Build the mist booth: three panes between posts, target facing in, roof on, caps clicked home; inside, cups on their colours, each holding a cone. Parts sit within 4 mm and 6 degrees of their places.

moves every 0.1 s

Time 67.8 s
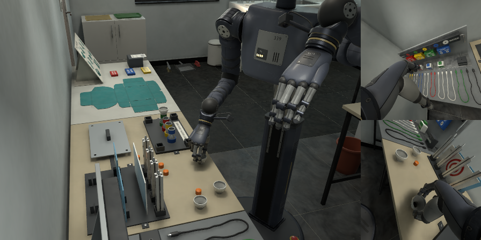C529 R525702534500600500452500412042t515518624i524575625m507575625r490540563l479539556e566647630 L559580402500600500571500571096t515512623i521394624m504394625r487393622l472396602e649564434

Rl501501498
Rr500500497l500501498
R500499500r500500497l500500498
R500491501
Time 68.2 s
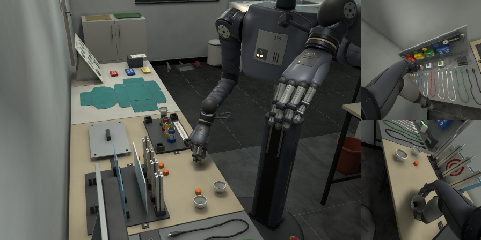C529 R525701534500600500452500412042t515518624i523575625m507575625r490540559l479540554e566647630 L559580402500600500571500571096t515512623i521394624m504394625r487393622l472396602e649564434

R498482504r500501497l500501498
R492475514500502500500
R485470525500503500500
R479470535500504500500r499501499l500501499
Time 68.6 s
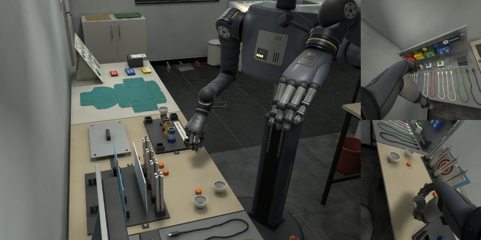C529 R520689542500600500449500414042t515518624i523575625m507575625r490541557l479541552e564645635 L560580402500600500571500571096t515512623i521394624m504394625r487393622l472396602e649564434

R476474541500505500500
R474478543500505499500
R474481544500505500500r500502499
R473484545500505500500
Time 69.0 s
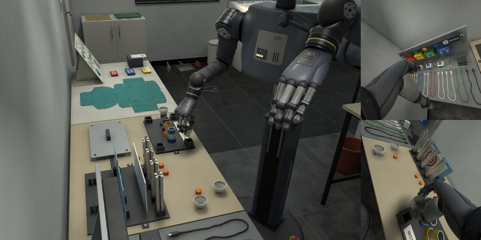C529 R509680561500600500442500418042t515518624i523575625m507575625r490543556l478542551e558634651 L559580403500600500571500571096t515512623i521394624m504394625r487393622l472396602e649564434

R473486545500505500500
R473487545500505500500
R473489546501505500500
R472491547501505500500e507472518
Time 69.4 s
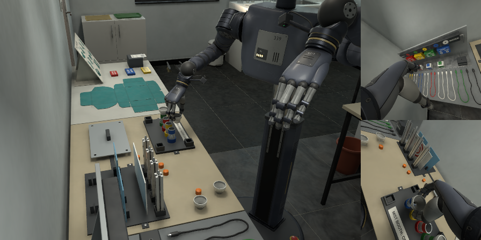C529 R496674581501600500437500423042t515518624i523575625m507575625r490543556l478542551e555617665 L559580403500600500571500571096t515512623i521394624m504394625r487393622l472396602e649564434

R472494547500505501500e518486507
R474498544500505501500e523501498
R478503538501505500500e521513491
R486510525e515518487
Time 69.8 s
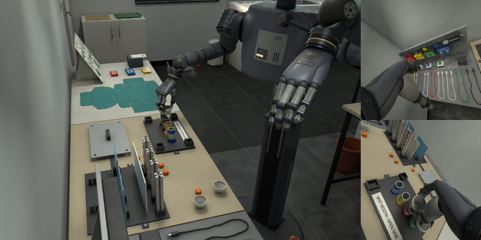C529 R486675599500600500431500428042t515518624i523575625m507575625r490543556l478542551e563616665 L560580403500600500571500571096t515512623i521394624m504394625r487393622l472396602e649564434

R493516512500501500500e508514490
R497512504
R499505501
hold
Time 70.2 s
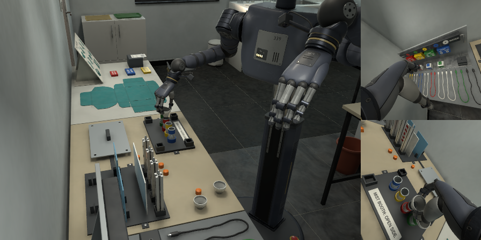C529 R484679601500600500431500428042t515518624i523575625m507575625r490543556l478542551e565619662 L559580402500600500571500571096t515512623i521394624m504394625r487393622l472396602e649564434

hold
hold
hold
R501505499
R501509498
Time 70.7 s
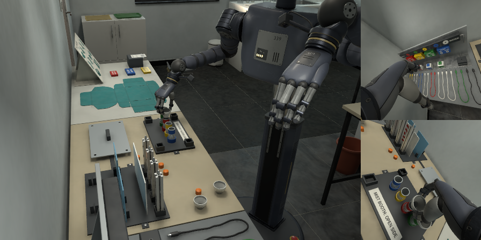C529 R485680600500600500431500428042t515518624i523575625m507575625r490543556l478542551e565620662 L559580403500600500571500571096t515512623i521394624m504394625r487393622l472396602e649564434

R501511499
R500510500
R500507500
hold
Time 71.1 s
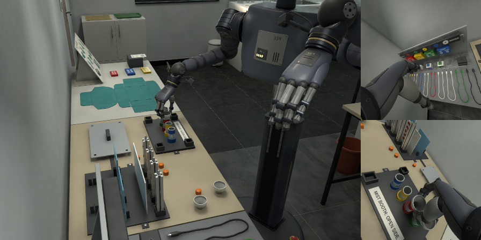C529 R485684600500600500431500428042t515518624i523575625m507575625r490543556l478542551e565621661 L559580403500600500571500571096t515512623i521394624m504394625r487393622l472396602e649564434

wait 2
Rt501508499i500496500m500495499
Rt500503500i500499500m500498500
Rt500499500i500501500m500501500
Rt500498500i500502500m500502500
Rt500497500i500503500m500504500
Rt500497500i500504500m500504500
hold
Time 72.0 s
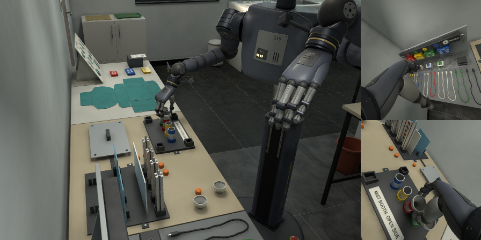C529 R485684600500600500431500428050t515514624i524579625m507580625r490543556l478542551e565621661 L559580403500600500571500571096t515512623i521394624m504394625r487393622l472396602e649564434

Rm500502500r500499502l500500503
Ri500501500r500498506l501498505
Ri500501500r500498504l501497504
Rr500498506l501498504
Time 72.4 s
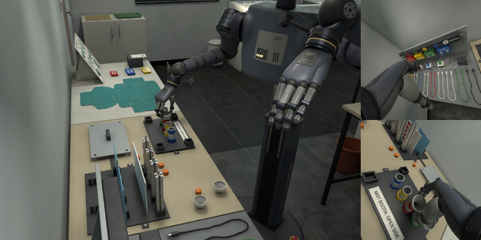C529 R485684600500600500431500428052t515513624i524580625m507581625r490541561l479540556e565621661 L559580402500600500571500571096t515512623i521394624m504394625r487393622l472396602e649564434

Rr500499505l500499504
Rl500500503
R500498500t500496500i500504500m500504500
R500491500r500500501
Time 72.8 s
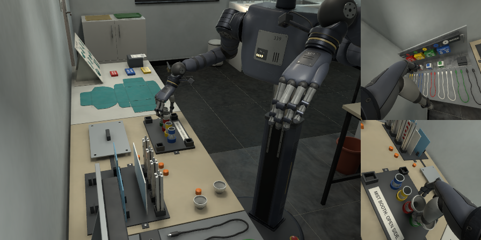C529 R485683600500600500431500428056t515512624i524582625m507583625r490540565l479539559e565621661 L559580403500600500571500571096t515512623i521394624m504394625r487393622l472396602e649564434

R501485499t500496500
R505483489500498500500
R510485478500496500500i500501500
R516490465500493500500
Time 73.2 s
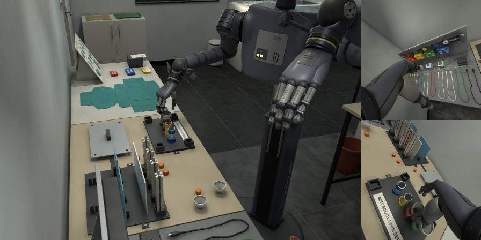C529 R488676594500600500434500425061t515509624i524584625m507585625r490540566l479539559e565620662 L559580403500600500571500571096t515512623i521394624m504394625r487393622l472396602e649564434

R521496456500491500500
R523500452500491500500
R523502451500491500500
R523503451500490500500
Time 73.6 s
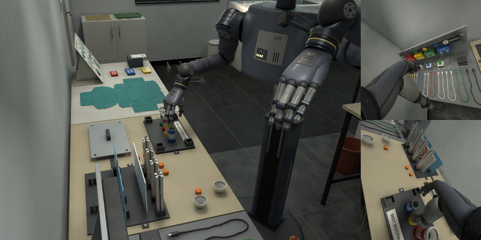C529 R498676573500600500445500416061t515509624i524585625m507585625r490540566l479539559e561628656 L559580402500600500571500571096t515512623i521394624m504394625r487393622l472396602e649564434

R523504452500490500500e491526475
R523505452500490500500
R523505451499491499500
R523506452499491499500
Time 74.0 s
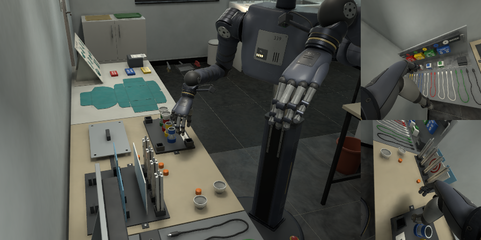C529 R508679551500600500458500409061t515509624i524585625m507585625r490540566l479539559e557640644 L559580403500600500571500571096t515512623i521394624m504394625r487393622l472396602e649564434

R523507452500490500500
R523508452500490500500
R523508452499491500500e498520461
R523508453499491500500e499517460
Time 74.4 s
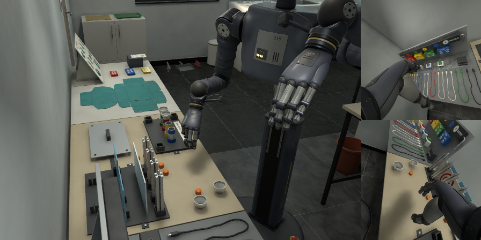C529 R519682530500600500472500404061t515509624i524585625m507585625r490540566l479539559e554649627 L559580403500600500571500571096t515512623i521394624m504394625r487393622l472396602e649564434

R523508453500490500500e497514460
R523509452500490500500e488510463
R523509452499491500500e479507466
R522510453499491499500e473505467
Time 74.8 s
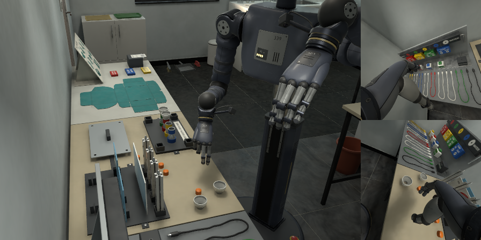C529 R529686509499600500486500401061t515509624i524585625m507585625r490540566l479539559e549654611 L560580402500600500571500571096t515512623i521394624m504394625r487393622l472396602e649564434

R522511453499491499500e472502465
R522512455499491500500e469499465
R520513458499491500500e467495466
R514515470500494499500e474494474
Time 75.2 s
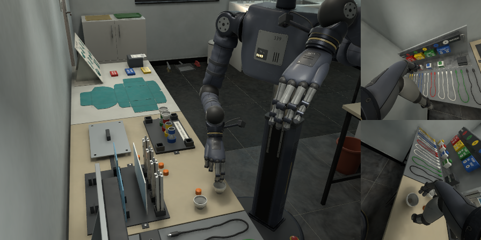C529 R538692490499600500500500400061t515509624i524585625m507585625r490540566l479539559e536654595 L560580402500600500571500571096t515512623i521394624m504394625r487393622l472396602e649564434

R508514482500497499500e487496484
R504509492e494498494
Re494499499
R500501501
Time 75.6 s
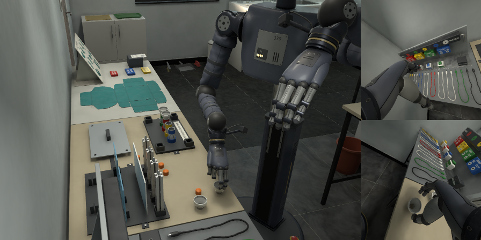C529 R540695487500600501501501400061t515509624i524585625m507585625r490540566l479539559e532653590 L560580403500600500571500571096t515512623i521394624m504394625r487393622l472396602e649564434

hold
hold
hold
R500506501
R500512501499499500500
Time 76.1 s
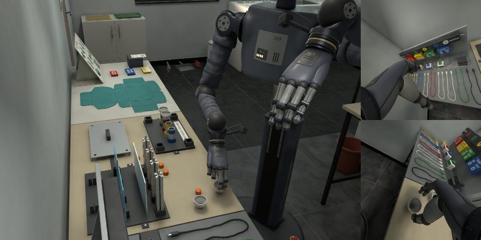C529 R540696487500600500501500400061t515509624i524585625m507585625r490540566l479539559e531653590 L559580402500600500571500571096t515512623i521394624m504394625r487393622l472396602e649564434

R500514501
R500513500500500500500
R500508500
hold
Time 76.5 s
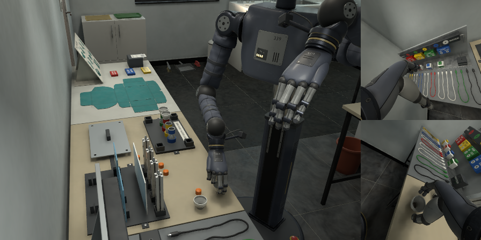C529 R540701487500600500502500400061t515509624i524585625m507585625r490540566l479539559e532653591 L559580402500600500571500571096t515512623i521394624m504394625r487393622l472396602e649564434

hold
Rt500505500i500495500m500496500
Rt500513500i500487500m500488500
Rt500503500i500498500m500499500
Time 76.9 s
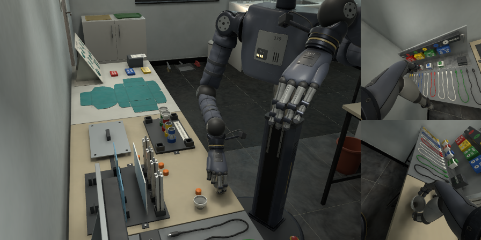C529 R540701487500600500502500400046t515516624i524577625m507578625r490540566l479539559e532653591 L559580402500600500571500571096t515512623i521394624m504394625r487393622l472396602e649564434

Rt501507500i500497500m500497500r500500499l500500499
Rt500498500i500496500m500495500r500500501l500500501
Rt500503500i500496500m500495500r499500500l501500500
Rt500507499i500495500m499496499r500500498l501500498
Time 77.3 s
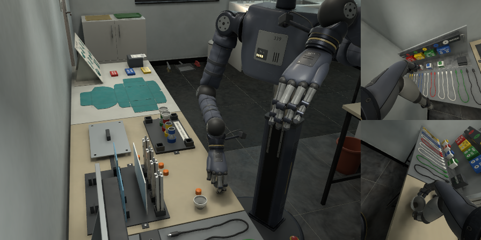C529 R540701487500600500502500400045t515516624i524575625m507575626r490540566l479539559e532653591 L559580402500600500571500571096t515512623i521394624m504394625r487393622l472396602e649564434

Rt501513498m499497498r500500497
Rr500500497
Rt501512498i499494499m500494499r500500497l501500497
Ri499493499m500493499r500500497
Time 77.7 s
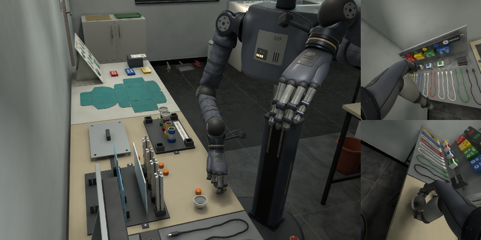C529 R540701487500600500502500400042t515519624i524575626m506576625r490540562l479539556e532653591 L559580402500600500571500571096t515512623i521394624m504394625r487393622l472396602e649564434

hold
Rr500500497l500500498
hold
R499493502r500501497l500500498
R497486506500502500500
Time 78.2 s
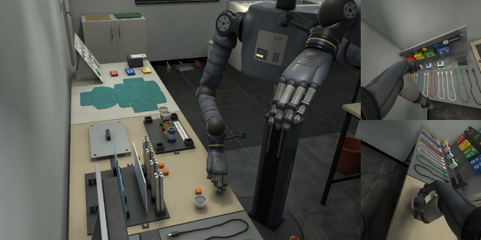C529 R540700487500600500502500400041t515519624i524575626m506575625r490540558l479539553e532653591 L559580402500600500571500571096t515512623i521394624m504394625r487393622l472396602e649564434

R491482519500506500500
R485481532500509500500t500511499r500501499l500501499
R480482540500512500500
R478484544500513500500
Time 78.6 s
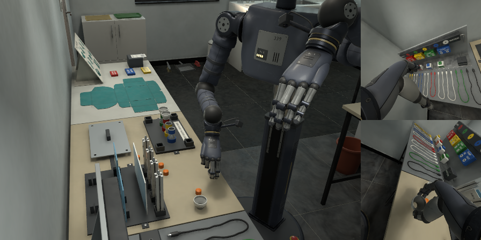C529 R534692499500600499489499401041t515518624i524574626m506575625r490541557l479540552e531652603 L559580402500600500571500571096t515512623i521394624m504394625r487393622l472396602e649564434

R477485546500513500500r499501499l500501499
R477486546501513500500
R477488546501514500500
R477488546500514500500
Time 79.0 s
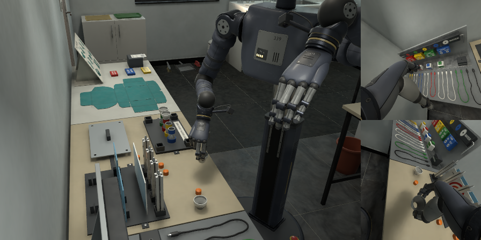C529 R523686519500600500469500405041t515518625i524574626m506575625r490542556l478541551e532648623 L559580402500600500571500571096t515512623i521394624m504394625r487393622l472396602e649564434

R477489546500514500500
R477489546501514500500
R477490546501514500500
R476490546501514500500
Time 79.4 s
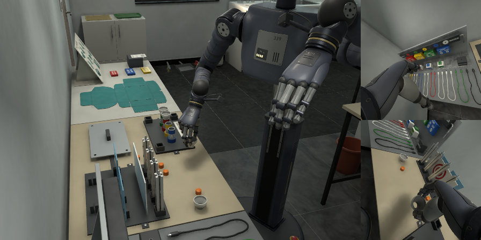C529 R513681540500600499449500414041t515518625i524574626m506575625r490542556l478541551e533638641 L559580403500600500571500571096t515512623i521394624m504394625r487393622l472396602e649564434

R477491547501514500500
R477491547500513501500
R477492547500513501500
R477492547501514500500
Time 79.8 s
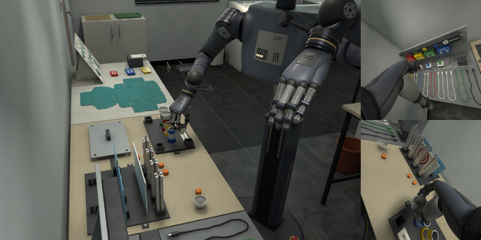C529 R502677560500600499433500426041t515518625i524574626m506575625r490542556l478541551e537624658 L559580403500600500571500571096t515512623i521394624m504394625r487393622l472396602e649564434

R476493546501515500500
R476494546500514500500
R478497544500513500500
R481500539501512501500e517482511
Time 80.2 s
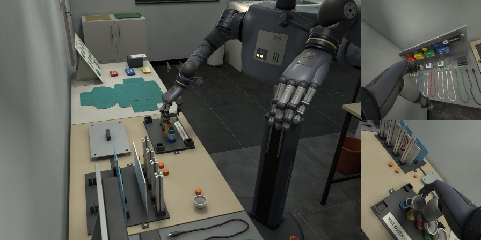C529 R492674580501600499419500442041t515518625i524574626m506575625r490542556l478541551e545611667 L559580402500600500571500571096t515512623i521394624m504394625r487393622l472396602e649564434

R487507525501508501500e511493505
R494513512e507502499
R498510504500501500500
R499504501
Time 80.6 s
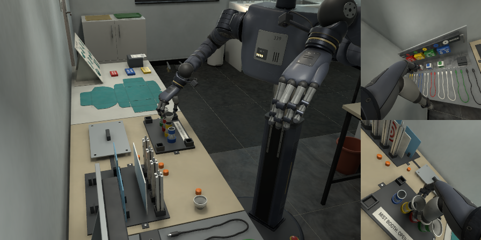C529 R488678588500600499414500448041t515518625i524574626m506575625r490542556l478541551e548610668 L559580403500600500571500571096t515512623i521394624m504394625r487393622l472396602e649564434

R500501500
hold
hold
Rt499512498m501495499r500501500l500501500
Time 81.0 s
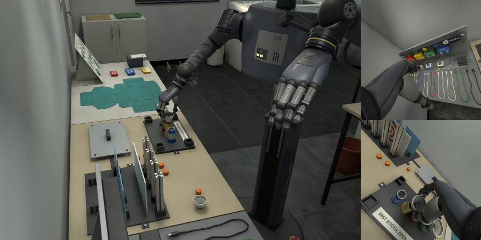C529 R488678588500600500414500448041t515518625i524574626m506575625r490542556l478541551e549610668 L559580403500600500571500571096t515512623i521394624m504394625r487393622l472396602e649564434

hold
hold
R500505498
R500509497
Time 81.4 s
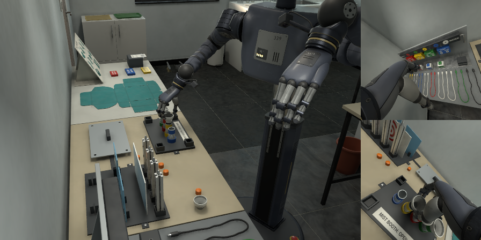C529 R488680587500600500414500448041t514518624i524574626m507575625r490543556l478542551e548611668 L559580403500600500571500571096t515512623i521394624m504394625r487393622l472396602e649564434

R500511499
R501511500t502511498
hold
R500502500
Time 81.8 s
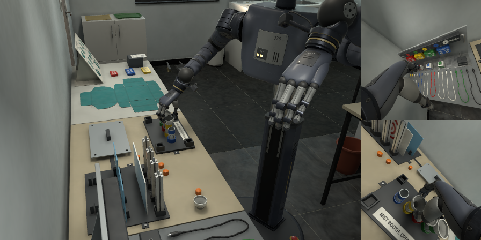C529 R488683587500600500414500448041t514518624i524574626m507575625r490543556l478542551e549613666 L559580403500600500571500571096t515512623i521394624m504394625r487393622l472396602e649564434

hold
R500500500
Rt501509499i499496499m500496499
Rt500503500i500498500m500499500
Rt500499500i500501500m500501500
Rt500498500i500502500m500502500
Rt500497500i500503500m500503500
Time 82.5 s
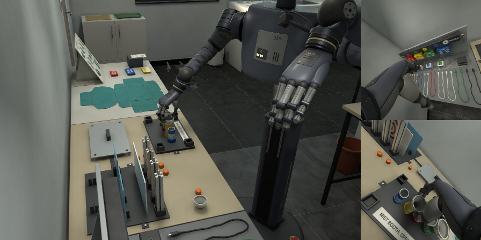C529 R488683587500600500414500448045t514516624i524576626m507577626r490543556l478542551e549613666 L559580402500600500571500571096t515512623i521394624m504394625r487393622l472396602e649564434

Rt500496500i500504500m500504500
Ri500505500r500499502l501498502
Ri500503500r500498506l500499503
Rr500499504l500499504
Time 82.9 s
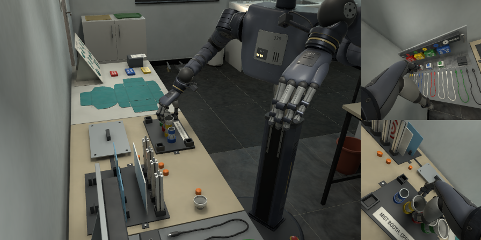C529 R488683587500600500414500448053t514513624i524581626m507581625r490541558l478541553e549613666 L559580402500600500571500571096t515512623i521394624m504394625r487393622l472396602e649564434

Rt501500500m499500500r500499503l500499503
Rr500500502l501497504
Rl501499504
Rr500500502l501499503
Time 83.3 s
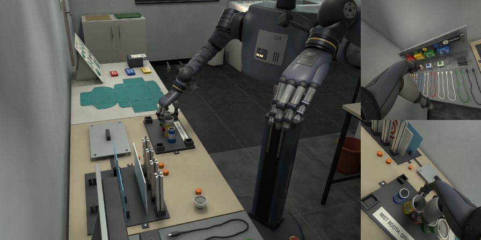C529 R488683587500600500414500448053t515513624i524581626m506581626r490541562l478539557e549613666 L559580402500600500571500571096t515512623i521394624m504394625r487393622l472396602e649564434

Rr500500502
Rr500500502l500500501
R500499500t500496500i500504500m500504500r500500502
R500492500
R501485498
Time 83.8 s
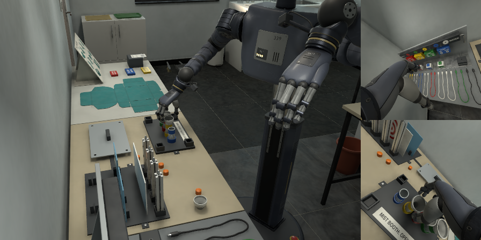C529 R488682587500600500414500448058t515510624i524583626m506583626r490541565l478539559e549613667 L559580402500600500571500571096t515512623i521394624m504394625r487393622l472396602e649564434

R503483489500499500500r500500501
R506485476500497500500
R509491463500495500500
R511496453501494500500e475530478
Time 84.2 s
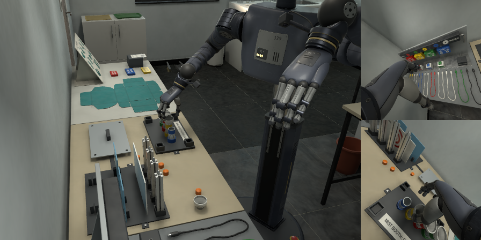C529 R491676577500600500417500445061t515509624i524584626m506585625r490541566l478539559e544617664 L560580403500600500571500571096t515512623i521394624m504394625r487393622l472396602e649564434

R512500448500494500500e474535470
R513502448500494500500
R514503449500493500500
R514504449500493500500
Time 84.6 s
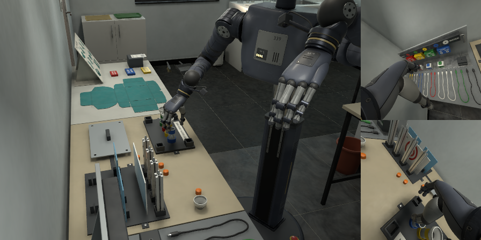C529 R497677555499600501422500437061t515509624i524584626m506585625r490541566l478539559e535633649 L559580402500600500571500571096t515512623i521394624m504394625r487393622l472396602e649564434

R513505448499494499500
R513506448499494499500
R513506449500493500500
R513507449500493500500
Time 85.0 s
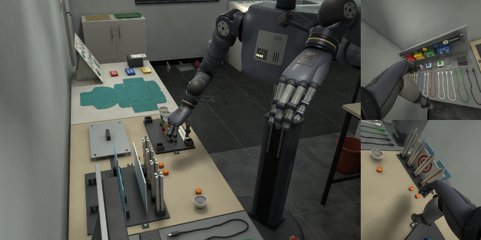C529 R503679532500600501429500430061t515509624i524584626m506585625r490541566l478539559e533646627 L559580402500600500571500571096t515512623i521394624m504394625r487393622l472396602e649564434

R513507449499494500500
R513507450499494500500
R513508450500493500500
R513509449500494500500
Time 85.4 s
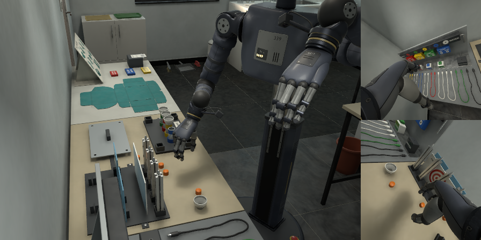C529 R509683509500600501436500423061t515509624i524584626m506585625r490541566l478539559e533652606 L560580403500600500571500571096t515512623i521394624m504394625r487393622l472396602e649564434

R513509449499494500500
R513509450499494500500e491498459
R513510450499494500500e477491460
R512511451499494500500e479489459
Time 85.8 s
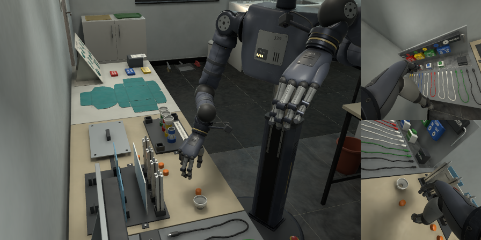C529 R515687487500600500444500417061t515509624i524584626m506585625r490541566l478539559e529651587 L560580402500600500571500571096t515512623i521394624m504394625r487393622l472396602e649564434

R511512453500494500500e493491459
R511513456499494499500e503492461
R509514467499496500500e505494472
R506514481499498500500
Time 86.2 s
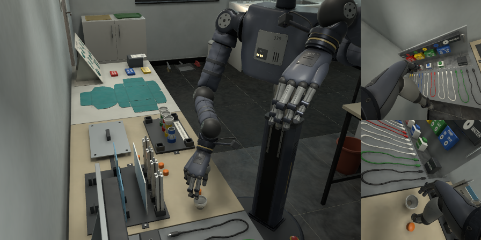C529 R520693468500600501451500413061t515509624i524584626m506585625r490541566l478539559e528648570 L559580402500600500571500571096t515512623i521394624m504394625r487393622l472396602e649564434

R502509493
R500503499
R499501501500500500500
hold
